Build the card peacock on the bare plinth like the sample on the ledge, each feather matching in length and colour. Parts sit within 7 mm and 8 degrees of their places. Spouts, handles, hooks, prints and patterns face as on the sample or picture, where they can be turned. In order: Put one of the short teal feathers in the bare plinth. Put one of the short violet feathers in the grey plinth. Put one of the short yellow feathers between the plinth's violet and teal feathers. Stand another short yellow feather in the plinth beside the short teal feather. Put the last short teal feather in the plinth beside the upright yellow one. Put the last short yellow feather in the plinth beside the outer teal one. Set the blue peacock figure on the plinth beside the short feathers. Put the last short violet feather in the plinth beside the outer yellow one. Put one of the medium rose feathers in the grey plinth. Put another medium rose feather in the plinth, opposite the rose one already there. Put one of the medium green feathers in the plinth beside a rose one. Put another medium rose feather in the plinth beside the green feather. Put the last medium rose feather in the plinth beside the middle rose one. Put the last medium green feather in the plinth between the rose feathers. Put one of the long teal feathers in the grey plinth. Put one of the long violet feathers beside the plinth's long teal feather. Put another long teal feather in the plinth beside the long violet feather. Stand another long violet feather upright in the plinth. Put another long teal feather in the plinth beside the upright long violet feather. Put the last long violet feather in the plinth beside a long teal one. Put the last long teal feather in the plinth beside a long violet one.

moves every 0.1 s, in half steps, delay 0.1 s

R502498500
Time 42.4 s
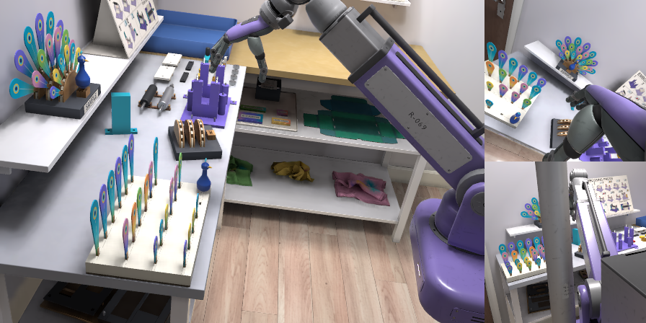C531 R510603523500600500402500519093t515490622i521603619m504605623r487605619l472601598e557567514

B499496502
B497485505
R502500504 B494471511
B491457516
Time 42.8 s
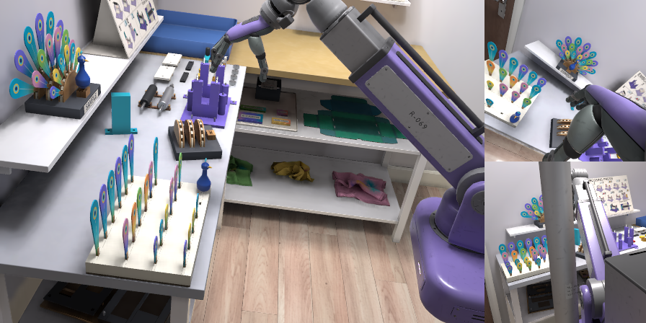C531 R511603525500600500402500518093t515490622i521603619m504605623r487605619l472601598e558567515

B489447520
B487441522
B487440522
B488441522
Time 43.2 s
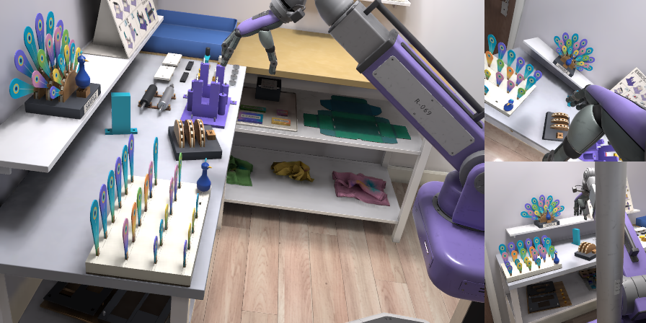C531 R518603540500600500401500512093t515490622i521603619m504605623r487605619l472601598e566567533

B490447520
B491458516
B494472511
B497486505
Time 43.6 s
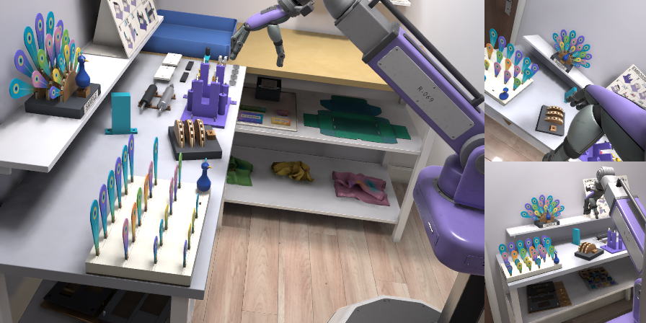C531 R522603550500600500400500507093t515490622i521603619m504605623r487605619l472601598e569567544

hold
hold
hold
hold
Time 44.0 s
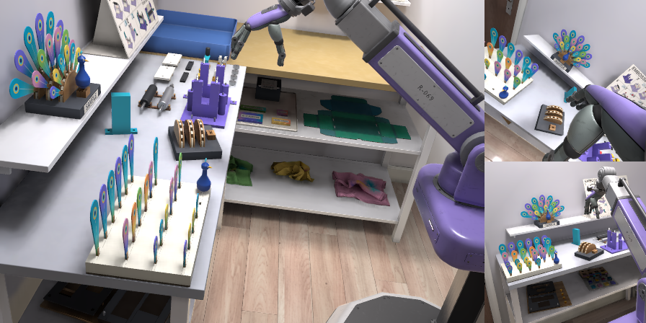C531 R522603551500600500400500507093t515490622i521603619m504605623r487605619l472601598e570567547

hold
hold
Ri501500500m501500500r500487503l500496502
Ri502500500r500461499l501477507
Ri502500500m502500500r502436478l506450499
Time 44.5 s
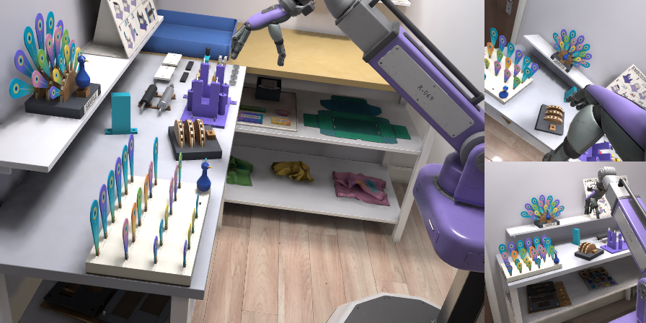C531 R522603551500600500400500507093t515490622i522603619m504605623r487598621l472599600e570567547

Rr503443462l509442479
Rr503466461l508455468
Rr501488476l505479474
Rr501497490l502494489
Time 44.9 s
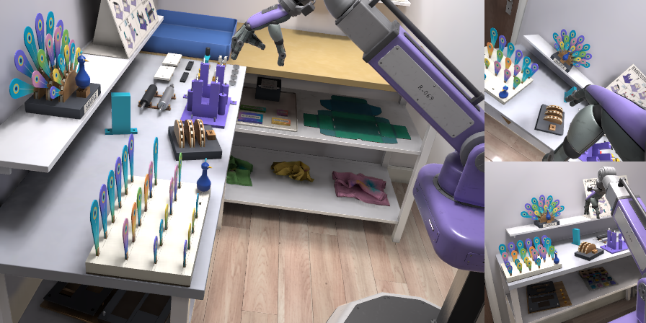C531 R522603551500600500400500507093t515490622i523603619m506605623r490533585l480536581e570567547

Rt500501500i500499500m500499500r501499496l502498494
R500492496t500505500i500496501m500496500l502499496
R498486490t500508500i500493502m500492500
R491490476t500510500i500491503m500490500
